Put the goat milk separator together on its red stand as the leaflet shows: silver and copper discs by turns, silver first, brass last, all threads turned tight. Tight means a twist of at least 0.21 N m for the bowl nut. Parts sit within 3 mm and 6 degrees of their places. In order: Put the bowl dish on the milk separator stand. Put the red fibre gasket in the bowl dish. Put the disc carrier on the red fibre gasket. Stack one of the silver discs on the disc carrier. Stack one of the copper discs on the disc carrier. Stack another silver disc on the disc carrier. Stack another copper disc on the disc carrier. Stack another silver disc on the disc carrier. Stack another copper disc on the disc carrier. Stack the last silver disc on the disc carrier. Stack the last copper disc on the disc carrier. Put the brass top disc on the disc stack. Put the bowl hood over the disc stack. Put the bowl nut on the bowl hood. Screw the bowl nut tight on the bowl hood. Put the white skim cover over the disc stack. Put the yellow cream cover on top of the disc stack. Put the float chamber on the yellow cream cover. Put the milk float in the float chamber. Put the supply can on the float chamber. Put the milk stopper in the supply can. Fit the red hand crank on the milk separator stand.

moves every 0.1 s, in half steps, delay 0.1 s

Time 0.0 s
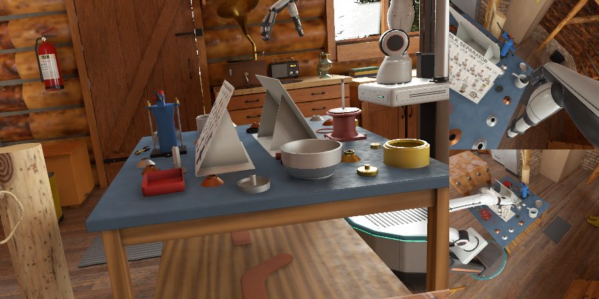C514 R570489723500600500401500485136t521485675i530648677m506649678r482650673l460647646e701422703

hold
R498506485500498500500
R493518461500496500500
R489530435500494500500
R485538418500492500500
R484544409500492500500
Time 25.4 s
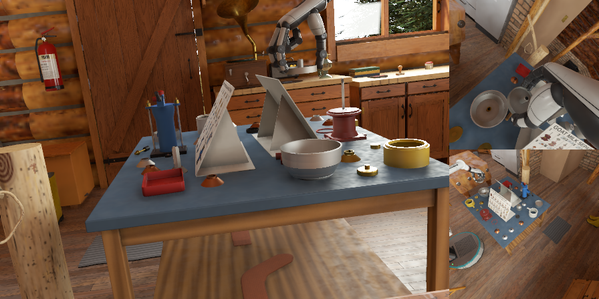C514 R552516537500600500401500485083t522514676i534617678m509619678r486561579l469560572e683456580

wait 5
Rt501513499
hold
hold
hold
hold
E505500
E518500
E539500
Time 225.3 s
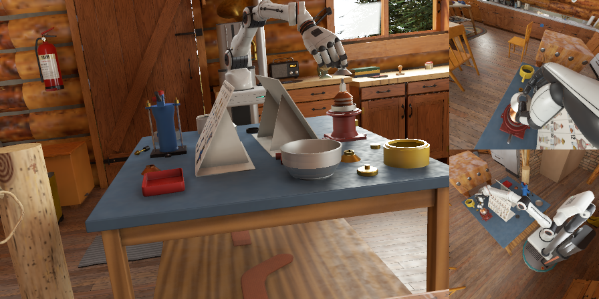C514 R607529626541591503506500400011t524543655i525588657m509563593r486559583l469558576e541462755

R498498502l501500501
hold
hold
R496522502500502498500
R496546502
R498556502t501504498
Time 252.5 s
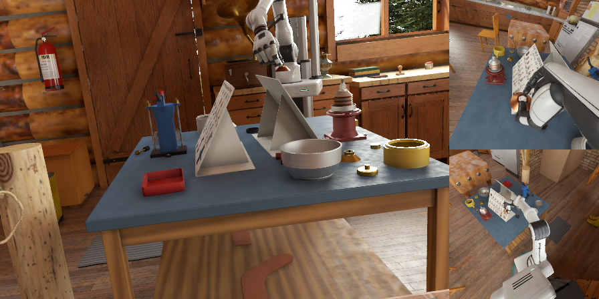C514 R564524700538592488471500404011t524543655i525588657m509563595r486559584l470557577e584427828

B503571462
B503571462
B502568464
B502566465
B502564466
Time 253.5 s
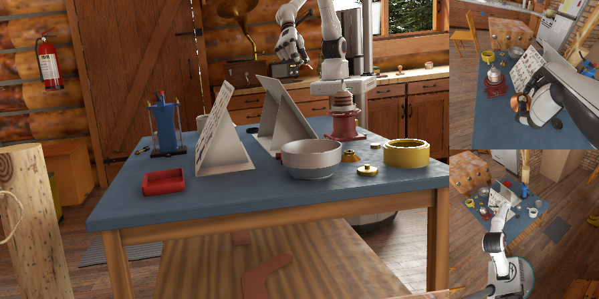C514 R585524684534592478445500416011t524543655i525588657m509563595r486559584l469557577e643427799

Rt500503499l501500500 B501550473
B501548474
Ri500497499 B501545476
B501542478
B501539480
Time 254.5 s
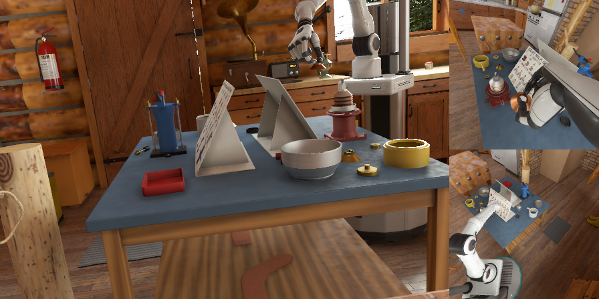C514 R596524671530592473432500427011t524543655i525588656m509563595r486559584l470557576e670427776

B500517491
B500514492
B500510494
B500506497
B500503499
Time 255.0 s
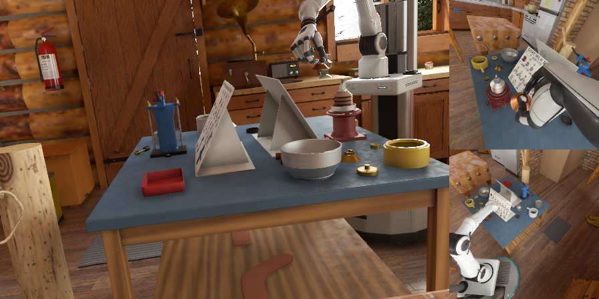C514 R597524669529592472430500429011t524543655i525588656m509563595r486559584l470557576e674427773

B503506497
B508515491
B514527485
B519537480
B523545476
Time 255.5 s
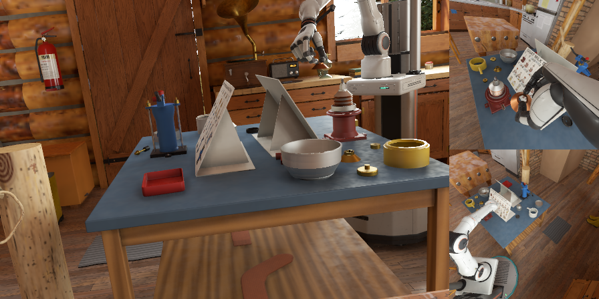C514 R596523665528591471428500431011t524543655i525588656m509563595r486559584l470557576e675427767

B527551471
B529555469
B530556469
B528554470
B526550472
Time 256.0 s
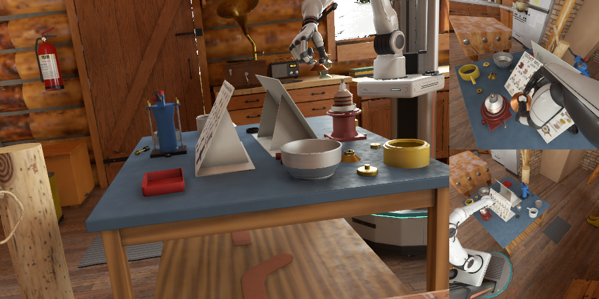C514 R590524647525592468421500438011t524543655i525588656m509563595r486559584l470557576e680427740

B523543476
B518533481
B512523487
B506512493
hold
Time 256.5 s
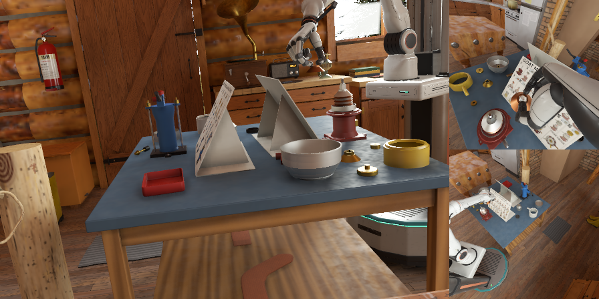C514 R584524634522592467416500445011t524543655i525588656m509563595r486559584l470557576e681427719

hold
hold
hold
R529500492500490500500
R558502483500480500500
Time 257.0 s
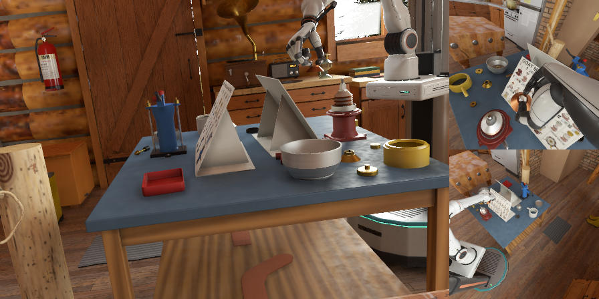C514 R584524634522592466416500446011t524543655i525588656m509563595r486559584l470557576e681427719

R580504473499474502500t500504499
R587508470500472500500t500505498m500500499r500501499l500501499
R574516475500474500500i501496498m500501497r500501497l500501498
R551522486498480499500t500505498i501495498m500501496l500501497
R528516493t500506498i501494498r500501497
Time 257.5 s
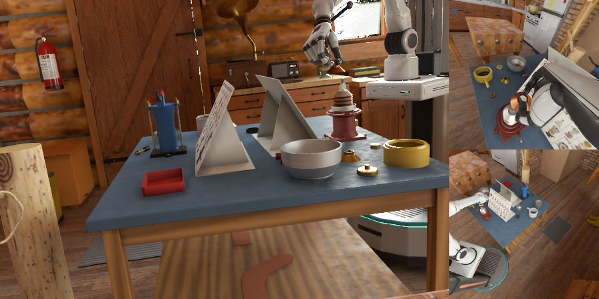C514 R604527627528592473432499427011t524543655i525588656m509563592r486560582l469558574e686425719

R511508498m500500498
R504502501i501495498
Rt501504498i501497498
Rt501503499m500500502r500500501l501500501
R502498501m500499503r500499502l501499502
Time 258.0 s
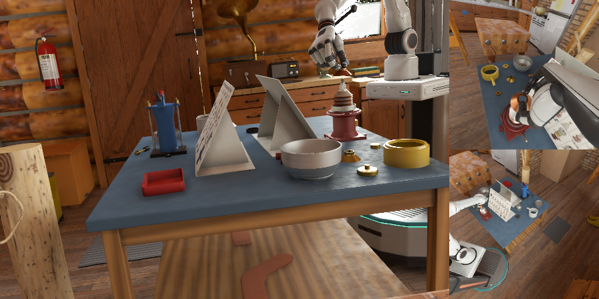C514 R607529626530592473434500425011t524543655i525588657m509564590r486561580l469559573e686425719

Ri500497499m500499504r500499503l501499503
R502498501500498500500
hold
R500498503500500500500
R500502503
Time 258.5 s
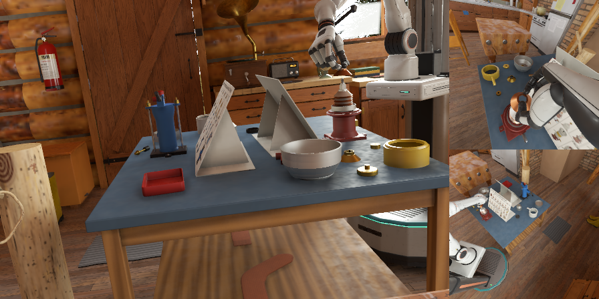C514 R607529626530592473434500425011t524543655i525588657m509563594r486560584l470558576e685425718

R501520506501502498500
R501540506501502496500
R500550503
R500550503
R502540504t500504498
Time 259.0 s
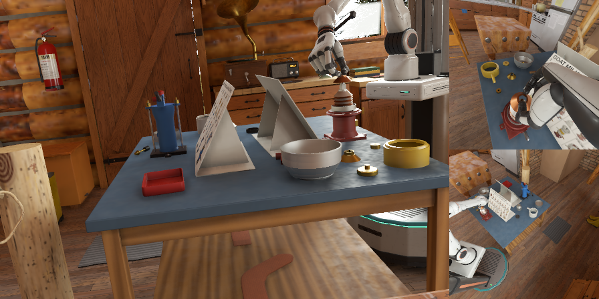C514 R607538627532591474434502425011t524543655i525588657m509563594r486560584l470558576e681427716

R500528503i501496498m500500499r499500499l500500499
R502522501i501497498m500500498
R502520501t500503499i500497499m500500499
R502514501m500500501r500500501l501500501
hold
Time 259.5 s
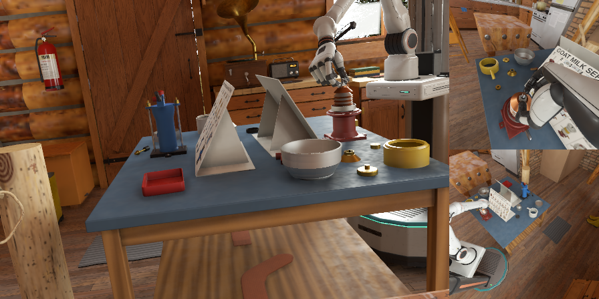C514 R607546627532591473433502425011t524543655i525588657m509563593r485559583l469558575e678429714

hold
hold
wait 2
R499498504
hold
hold
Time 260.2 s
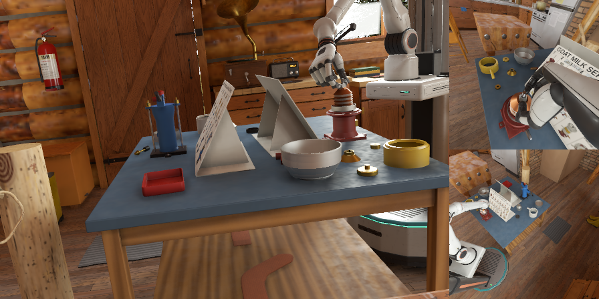C514 R607546627532591473433501426011t524543655i525588657m509563594r486560584l469558576e678429714

hold
Rt500501499i500499499
Rt500501500i500499500
Rt500499500i500501500
Rt500498500i500502500
Rt500497500i500504500m500500501
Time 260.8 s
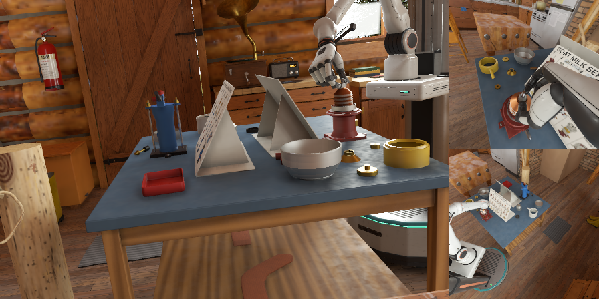C514 R607546627532591473433501426012t524542655i525589657m509563594r486560584l469558576e678429714

Rt500499500m500499505r500500503l500499502
Rm500499508r500501505l500500504
Rm500500508r500501505l500500504
Rr500500503l500500504
Rm500500503r500499502
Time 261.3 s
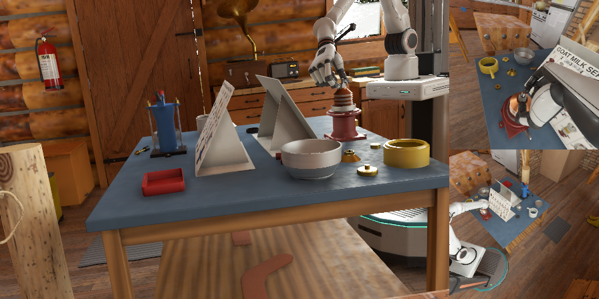C514 R607546627532591473433501425014t524541655i525592657m509562603r486560590l469557581e678429714

Rr500499502
Rr500499502l501499501
Rl501499501
R500484503r500499502l501499501
R502462504l501499501
R500440497502502501500t500498500i499502500r500499501
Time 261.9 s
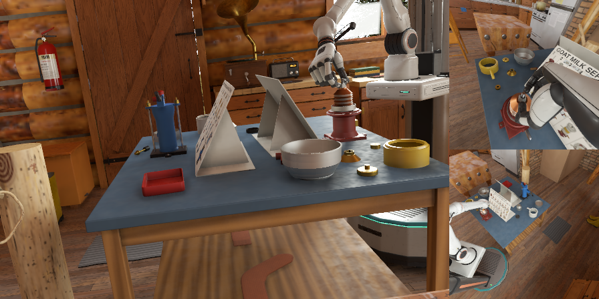C514 R607544627532591473433501426014t524541655i525592657m509562605r486558593l470556584e678428714

R498424486502506501500r500499501l500500501
R493430462503512502500
R488454436505522504500
R486480419506526505500
R484492421505526506500
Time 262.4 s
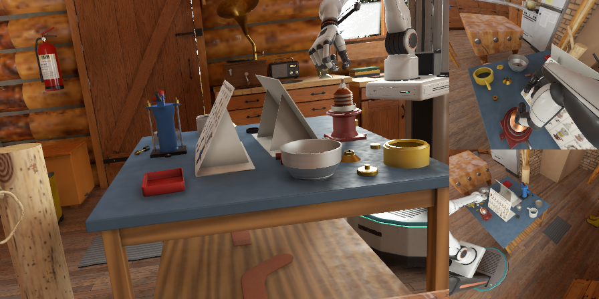C514 R604529614526593473423503437017t524539655i524594657m509562605r486557594l469555585e684427714

R487498428502524507500
R486510432502522507500
R488528436504522505500
R488542436502522504500
R488554439502522504500
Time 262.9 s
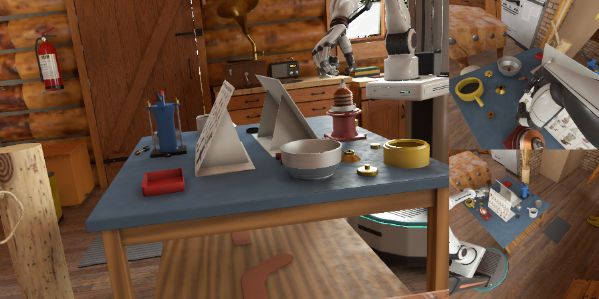C514 R599534596517595472411502455017t524539655i524594657m509562605r486557594l469555585e680432702

R488564439504520505500
R488572439504520505500
R487574438504522505500
R487576438504522505500
R485578436505522504500
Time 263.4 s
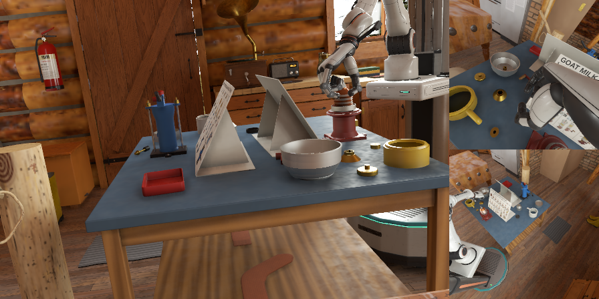C514 R595551580510596474404502471017t524539655i524594657m509562605r486557594l469555585e675441687

R485580436505522504500
R485578436504522505500
R487578438504522505500
R487578438505522504500
R488568446505520504500
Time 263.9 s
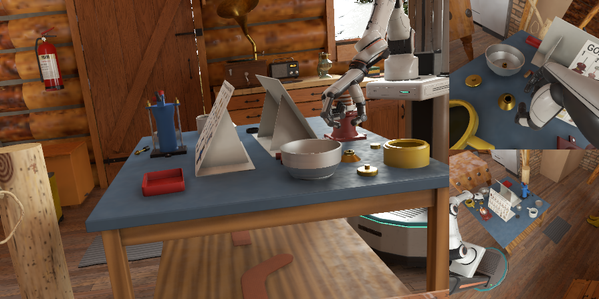C514 R590573562504597477400502491017t524539655i524594657m509562605r486557594l469555585e669464667

R490552460503516502500
R495532476500510503500
R497516490
R500506497
hold
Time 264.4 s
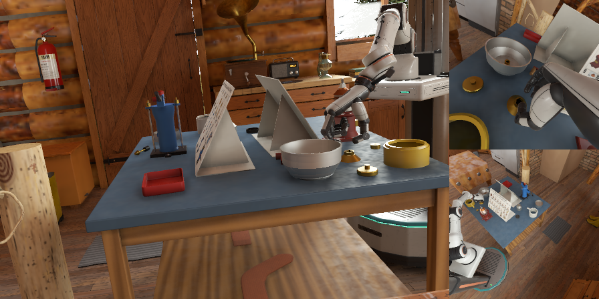C514 R588583554501598479400501501017t524539655i524594657m509562605r486557594l469555585e668485657

R502500501
hold
hold
R503514502
R504528501
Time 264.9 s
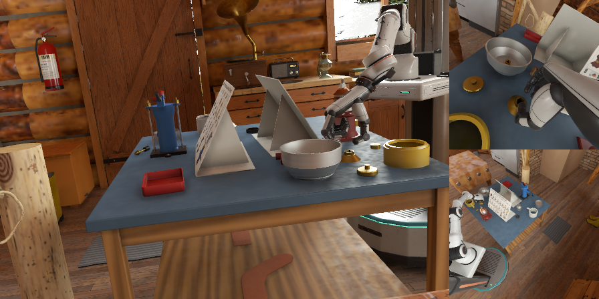C514 R588585554500598479400501501017t524539655i524594657m509562605r486557594l469555585e668486657

R504532501
R503520500
R502508501
hold
R500496503
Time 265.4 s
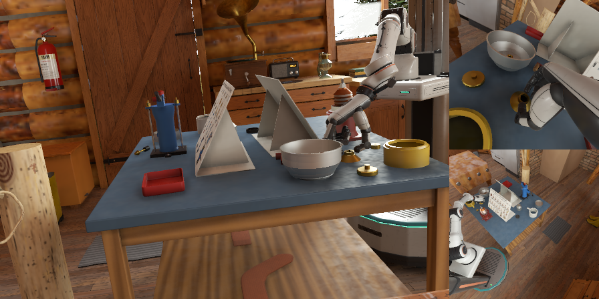C514 R589590553500598479400501501017t524539655i524594657m509562605r486557594l469555585e668489656

Rt500504500i500497500
Rt501506500i501494500
hold
Rt500499499i500499499
Rt500501498i500497497m500500499r500500498l501500498
Rt500504498i501495497m500499495r500500496l501501496
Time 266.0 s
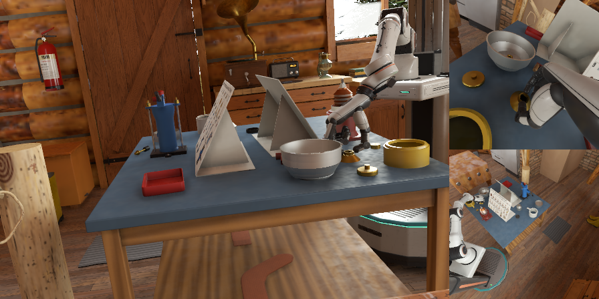C514 R589590553500598479400501501013t524541654i525591656m509562605r486557593l470556584e668489656

Rt501506498i501495498r500500496
Rm500500495r500500496l501501496
Ri501495498m500500495r500500496l501501497
Rm500500496r500501496l501501497
Rm500500496r500501496l500501497
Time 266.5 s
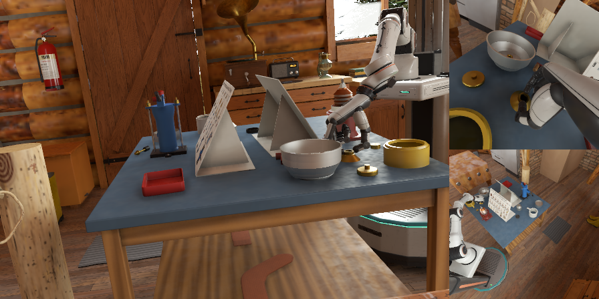C514 R589590553500598479400501501011t525543654i525590656m509561596r486557587l470557578e668489656

R500494503m500500496r500501496l500501497
R500482503t500506498m500500496r500501496l500501497
R500466503m500501497r499501496l500501497
R501444506500498500500
R500424510500496500500m500502498r499502498l500501498
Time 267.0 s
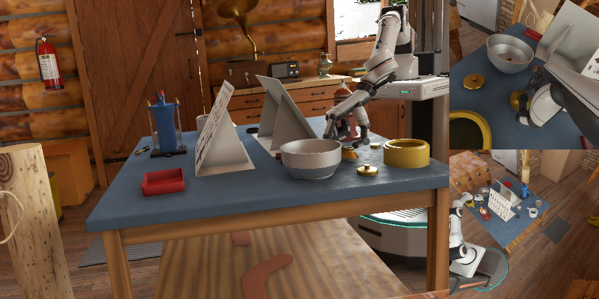C514 R589586553500598479400501501011t524543654i525589656m509562591r486559581l469559573e668487657

R496406515500492500500
R496402519501490498500
R496398522500488497500
R497400520500488497500
R497400520501490498500
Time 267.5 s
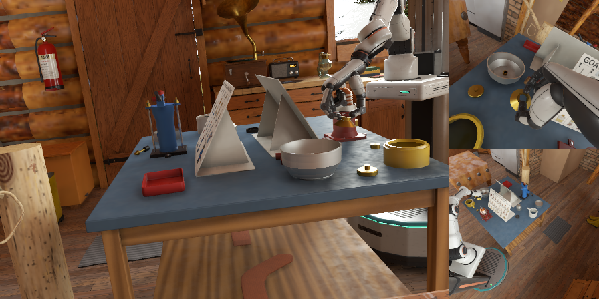C514 R588558558503598479400501491012t524543654i525589656m509563589r485560580l469560572e669466665

R497400520501490498500
R496398519501490498500
R494400521501490498500
R497400520500488497500
R497404520500488497500
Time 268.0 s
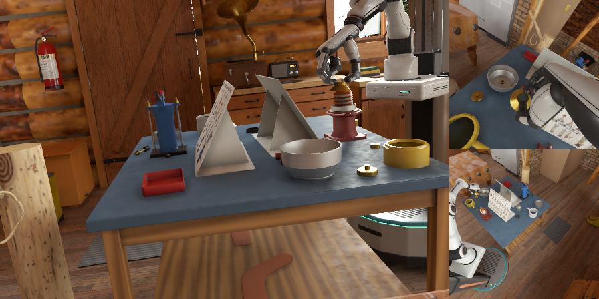C514 R587531562506598479402502481012t524543654i525589656m509563589r485560580l469560572e671455674

R497418518501492498500
R498438513501494498500
R500466507
R499486504500498500500
hold
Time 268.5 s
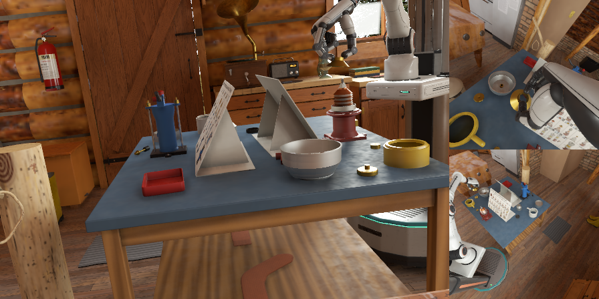C514 R587517565507598480403502476012t524543654i525589656m509563589r485560580l469560572e671452676

hold
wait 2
B498498501
B492492504
R502496504 B484484508
B476475511
